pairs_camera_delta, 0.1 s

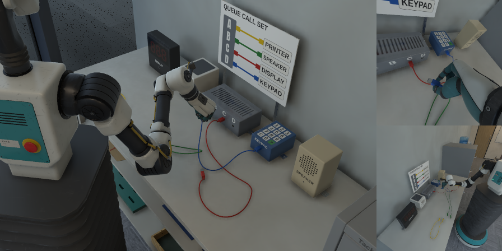R 59 -32 1537, -8 59 81, 96 27 -11, 4, tips 16 33 125, 16 59 126, 7 45 62, -10 43 56, -22 42 50. Base. Camera 1119, 0 -76 -65

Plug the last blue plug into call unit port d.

position x=-2 y=+0 z=-1 rotation rx=+0.0 ry=+0.0 rz=+0.0 grip=-4 thumb thumb_x=+2 thumb_y=+10 thumb_z=-3 index index_x=+1 index_y=-9 index_z=-3 middle middle_x=+0 middle_y=+0 middle_z=+0 ring ring_x=+0 ring_y=+0 ring_z=+0 little little_x=+0 little_y=+0 little_z=+0 | base forward=+27 left=-15 turn_left=+0.1
